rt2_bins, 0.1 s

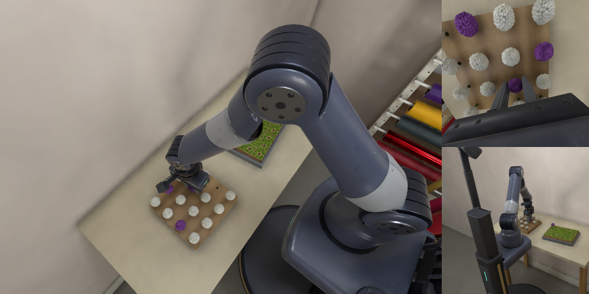R 479 175 57, 0 0 -100, 99 13 1, 28. Base. Camera 228 332 770, 33 -40 -86, -78 -63 -1

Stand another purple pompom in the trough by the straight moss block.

0 128 128 134 128 128 128 211 128 128 128
